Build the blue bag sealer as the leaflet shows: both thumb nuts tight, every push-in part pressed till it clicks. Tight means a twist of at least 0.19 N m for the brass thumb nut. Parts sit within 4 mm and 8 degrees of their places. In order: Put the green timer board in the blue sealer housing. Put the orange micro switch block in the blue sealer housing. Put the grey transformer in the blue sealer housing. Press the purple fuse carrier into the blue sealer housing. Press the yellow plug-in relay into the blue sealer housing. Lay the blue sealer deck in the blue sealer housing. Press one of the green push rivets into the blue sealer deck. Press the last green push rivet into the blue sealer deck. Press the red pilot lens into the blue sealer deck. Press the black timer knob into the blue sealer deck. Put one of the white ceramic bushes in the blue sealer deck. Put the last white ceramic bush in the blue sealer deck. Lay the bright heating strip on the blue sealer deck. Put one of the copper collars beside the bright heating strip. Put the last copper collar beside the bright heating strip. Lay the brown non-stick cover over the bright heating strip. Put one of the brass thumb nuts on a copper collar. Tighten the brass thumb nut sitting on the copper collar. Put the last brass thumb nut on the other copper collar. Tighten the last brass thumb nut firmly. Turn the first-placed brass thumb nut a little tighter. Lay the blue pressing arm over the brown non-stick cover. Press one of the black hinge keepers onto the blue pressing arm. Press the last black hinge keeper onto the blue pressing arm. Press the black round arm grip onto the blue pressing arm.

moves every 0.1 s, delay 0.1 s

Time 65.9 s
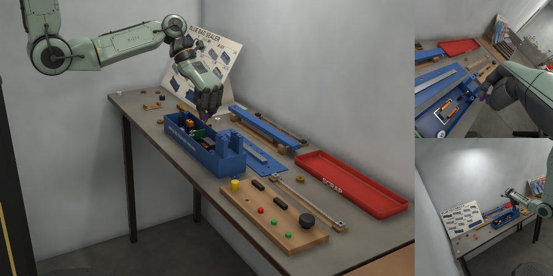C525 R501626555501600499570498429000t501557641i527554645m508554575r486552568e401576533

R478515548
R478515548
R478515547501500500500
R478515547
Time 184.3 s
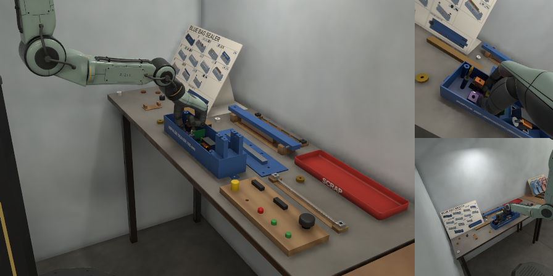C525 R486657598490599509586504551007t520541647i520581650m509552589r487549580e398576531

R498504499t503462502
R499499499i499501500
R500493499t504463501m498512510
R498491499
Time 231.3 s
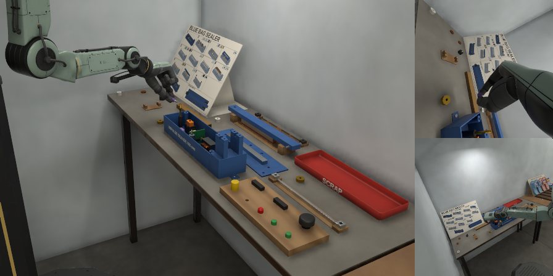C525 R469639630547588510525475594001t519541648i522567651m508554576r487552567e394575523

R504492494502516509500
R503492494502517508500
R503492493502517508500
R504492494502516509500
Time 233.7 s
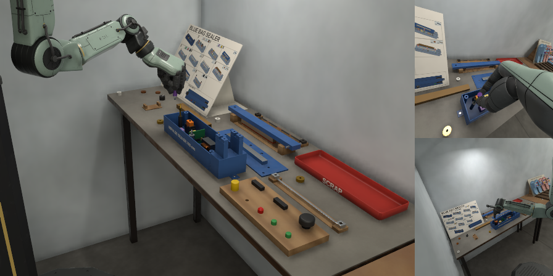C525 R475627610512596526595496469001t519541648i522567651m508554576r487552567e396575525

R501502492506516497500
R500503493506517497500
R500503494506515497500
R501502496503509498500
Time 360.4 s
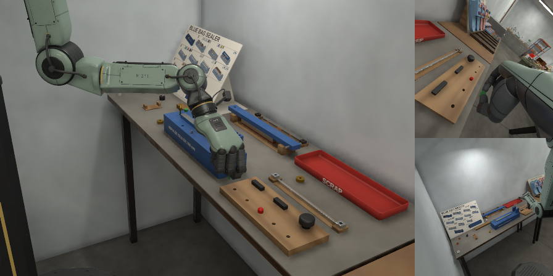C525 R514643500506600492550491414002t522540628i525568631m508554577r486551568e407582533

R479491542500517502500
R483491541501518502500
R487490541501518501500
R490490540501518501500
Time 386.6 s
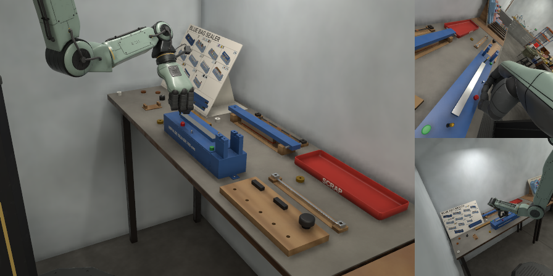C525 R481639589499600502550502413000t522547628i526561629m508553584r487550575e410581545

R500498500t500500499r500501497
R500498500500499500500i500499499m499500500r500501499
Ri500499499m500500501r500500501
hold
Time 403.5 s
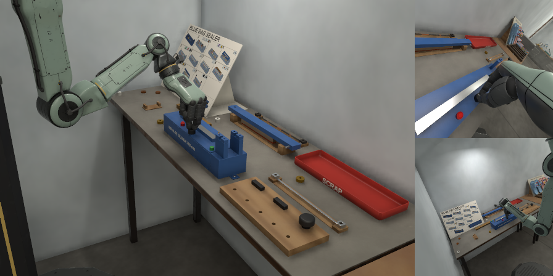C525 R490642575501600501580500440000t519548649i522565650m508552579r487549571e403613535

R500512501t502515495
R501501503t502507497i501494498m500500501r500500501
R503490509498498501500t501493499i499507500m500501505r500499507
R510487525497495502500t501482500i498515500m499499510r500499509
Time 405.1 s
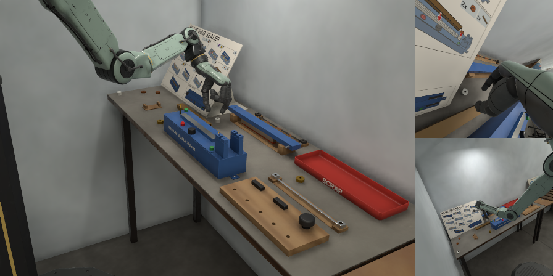C525 R510651630492596475596500472019t519530648i520582650m508553589r487548580e433597578

hold
hold
R500501499501500500500
hold
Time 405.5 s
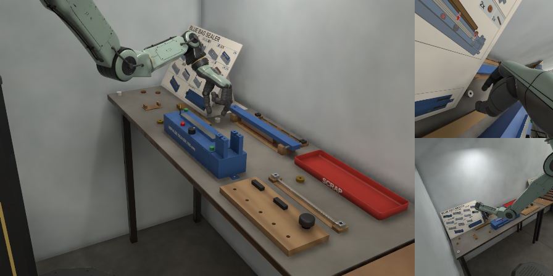C525 R511653631493597475596500473019t519530648i520582650m508553589r487548580e434595580

hold
hold
R502508507
R504515513
R503516511
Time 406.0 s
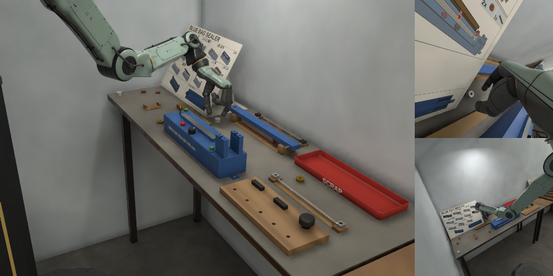C525 R511655632493597475596500473019t519530648i520582650m508553589r487548580e435595581

R501514505t500501500i500499500
R500509501501499500500t500505500i500495500
R500505500t500508500i500492500
Rt500511500i501490500
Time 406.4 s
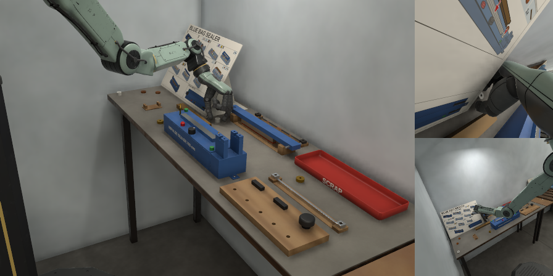C525 R512661636493597475597500474017t519531648i520581650m508553589r487548580e436592584

R500501500t500501500i500499500
Rt501505499i501494499m500500499r500500498
Rt501510497i502489497m500500496r500500496
Rt502515496i503484495
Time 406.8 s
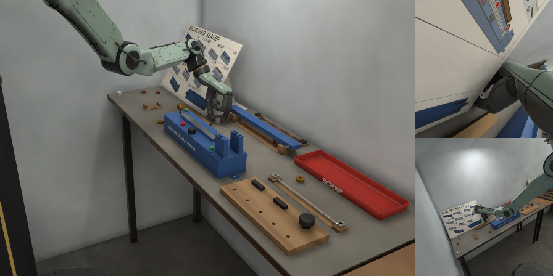C525 R512662636493597475597500474007t519537648i521575650m508553589r487548580e436592584

Rt501513496m500500496r500500496
Rt501513496m500500496r500500497
R500501500m500500496r500500497
Rt502513496m500500496r500500497
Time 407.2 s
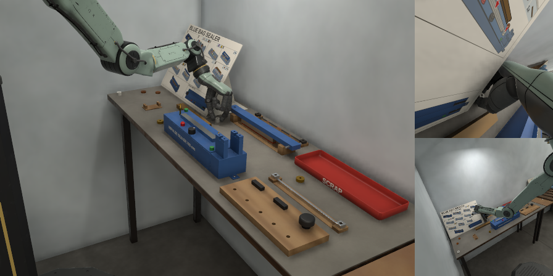C525 R512662635493597476597500474004t519540648i522572649m508553584r487548575e436592584

Rm500500496r500501497
R500500500
R500493500m500500497r500501497
R500483500t502511497i501489497m500500497r500501497
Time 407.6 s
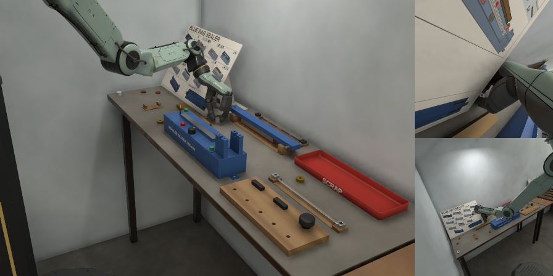C525 R512662635493597476597500474004t519540648i522572649m508553579r487549571e436592584

R500473500t502506499i500494499m500501497
R500466500t502505499r500502498
R500464500t502507498i501492497
R500466497499499501500t502509498i502491497
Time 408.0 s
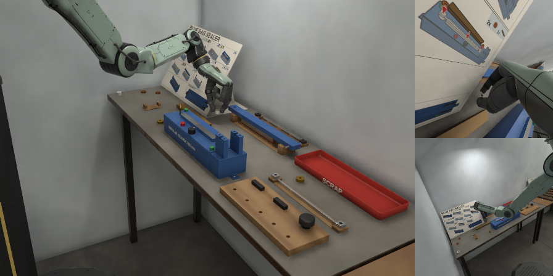C525 R512651636494597476597500474005t520539648i521573650m508554576r487550568e436593583

R500474485499495501500t502511497i502490497
R500483472499491500500t502514496i502488496
R498491461500487500500i502487496
R498494456500485500500t502514496i502486496
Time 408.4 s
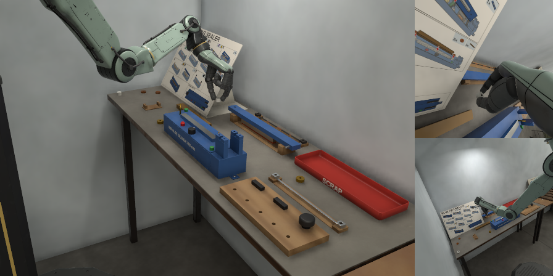C525 R512639629495597475598500482004t520540648i522572650m508554576r487552567e433597577

R499496452499484499500
R499496451499484499500
R498496450500483500500
R498495449500483500500
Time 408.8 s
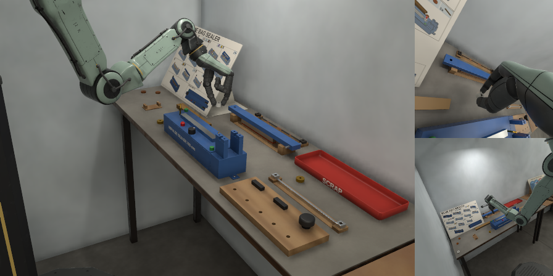C525 R512636609502597475600499506004t520540648i522572650m508554576r487552567e424607558

R498495449500483499500
R498496450499483499500
R498496450499484500500
R498495451500484500500
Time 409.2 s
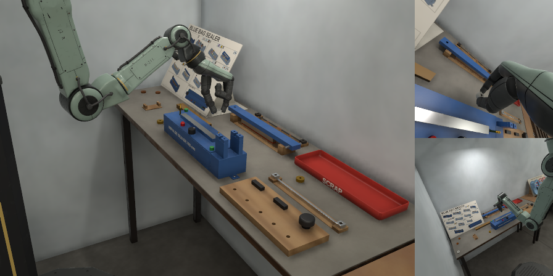C525 R511634586509597476595499532004t520540648i522572650m508554576r487552567e414612542

R499495453500484499500
R499496455499485499500
R499498460499487500500
R499503469500490500500
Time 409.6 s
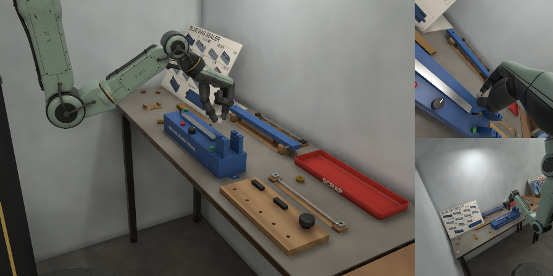C525 R511632566516597480584498555004t520540648i522572650m508554576r487552567e405613534

R500506479499493500500
R500504490499497500500
Rt502512497i501487496
Rt501508498i500492497
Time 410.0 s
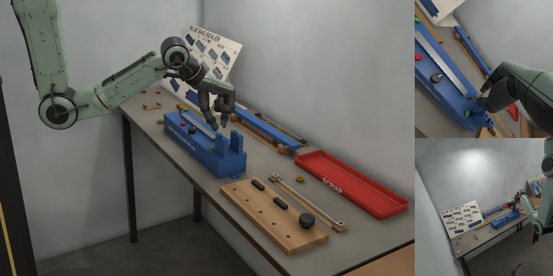C525 R511633556518597482577498564004t520540648i522572650m508554576r487552567e403613533

Rt501505499i500494498
R500500500
Rm500500501r500500501
hold
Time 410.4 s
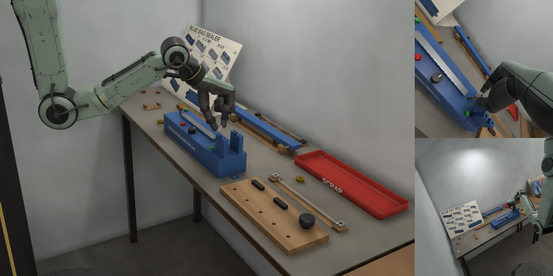C525 R511633556518597481577498564005t520539649i521572650m508554576r487552567e403613533

hold
R500503499501499501500
R500506498502499501500
R500506498
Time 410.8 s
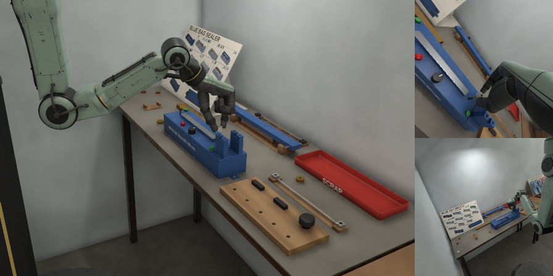C525 R511634556517597483577498564005t520539649i521572650m508554576r487552568e403613533

R500505499
R500504500
R500504500
hold
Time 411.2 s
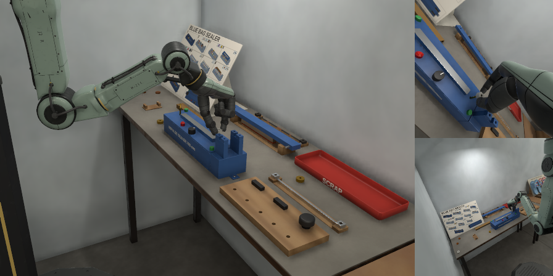C525 R511636555517597483577498564005t520539649i521572650m508554576r487552568e402613533

hold
hold
hold
hold
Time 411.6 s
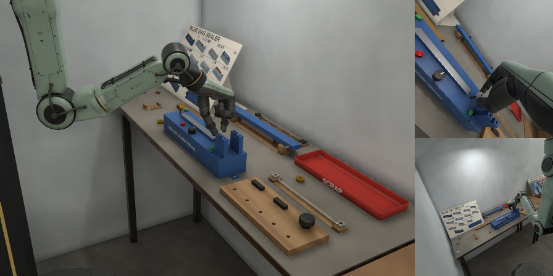C525 R511637555517597483577498564005t520539649i521572650m508554576r487552568e402613533

R500504500
R500509500
R499511500
R499510500
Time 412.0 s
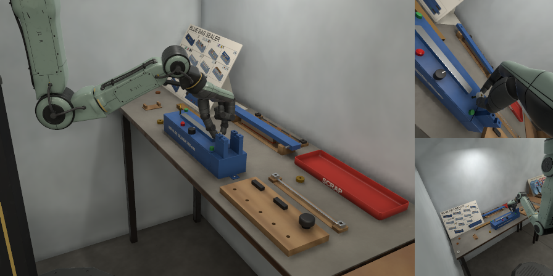C525 R511639555517597483577498564005t520539649i521572650m508554576r487552568e401613533

R500510500
R500510500
R500510500
R500510500
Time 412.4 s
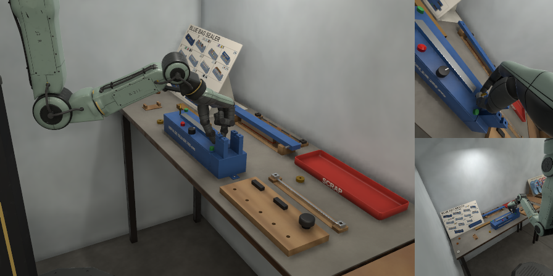C525 R511644555517597483577498564005t520539649i521572650m508554576r487552568e400613533

R500506500
hold
Rt501508498i501493498
Rt501510497i501491497
Rt501511497i501490497r500500499
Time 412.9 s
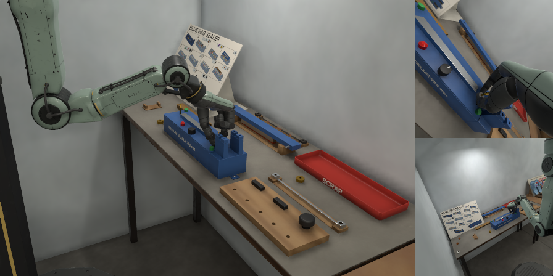C525 R511646555517597483577498564005t520539649i521572650m508554576r487552568e399613533

Rt502513496i502488496m500500499
Rt502514496i502487496
Rt502515496i502486496
Rt502511497i502490497
Rt500504499i500497499
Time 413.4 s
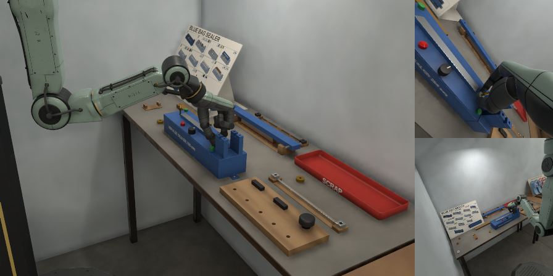C525 R511646555517597483577498564004t520540648i521572650m508554576r487552567e399613533

Rt500499500i500501500
hold
Rt500499500
Rt500498500i500501500
Rt500496500i499503500
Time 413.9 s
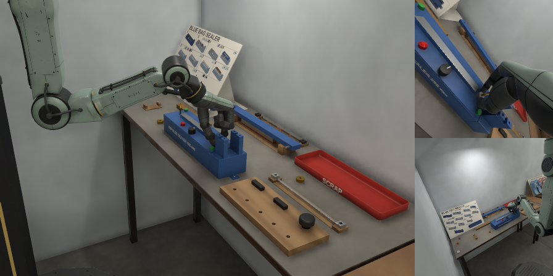C525 R511646555517597483577497564006t519539648i521574650m508554576r487552567e399613533

Rt500493500i499506499m500498503r500499504
Rt500493500i499506499m500497505r500499506
Rt501493501i500503500m500500507r500499506
R500498500t501494501m500500505r500499507
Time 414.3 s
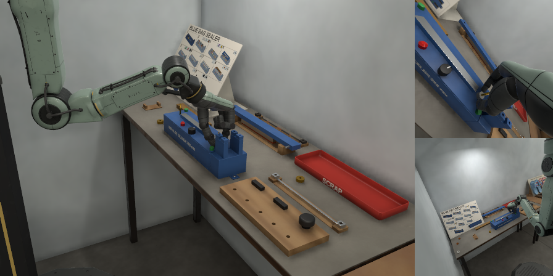C525 R511646555517597483577498564013t519533648i520580649m508551579r487550572e399613533

R500484500r500499506
R499469501t501494500i500502500m499502505r500498505
R495467507500499501500t500498500i499503500m499501505
R490474516t500501500m500501504
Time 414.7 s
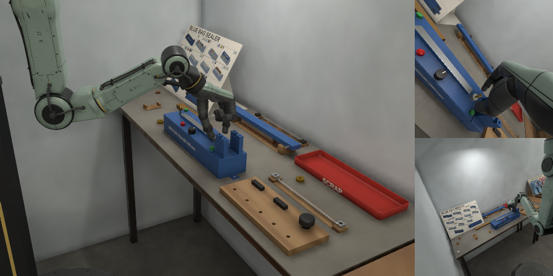C525 R511637556518597483577497564021t520527649i521581650m508553585r487549579e401613533

R481485529501498502500m500500502r500500501
R473495541502497502500m500500502
R470500545502497502500
R470501546502497502500
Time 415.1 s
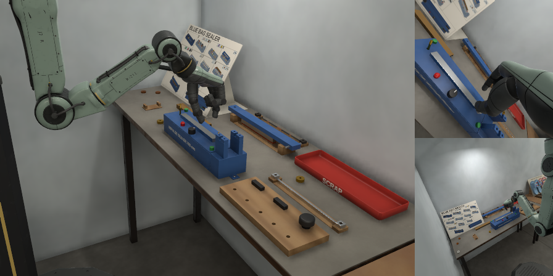C525 R501631570516598485574498567020t520529649i520583650m508553588r487548580e400613533

R471500546502497502500m500500501
R470500545502497502500
R470501545502496502500
R470501546502496502500
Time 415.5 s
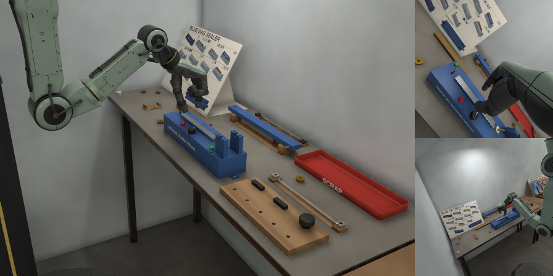C525 R488632590514598487572499570020t520529649i520583650m508553589r487548580e397613531

R470501546502497502500
R470502545502497502500
R470504545503496503500
R471506545503496503500
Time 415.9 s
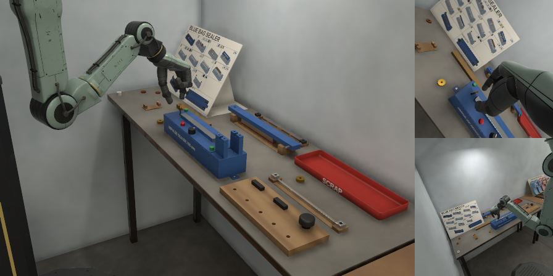C525 R474632610513599490568499573020t520529649i520583650m508553589r487548580e399613532

R471508545502497502500
R471509545502497502500
R471509545502497503500
R471509546502497503500
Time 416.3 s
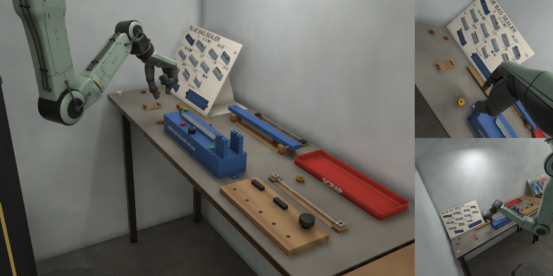C525 R460636630510599492565499576020t520529649i520583650m508553589r487548580e403613537

R471509545502496502500
R471509545502496502500
R471509545502497502500
R471509545502497502500
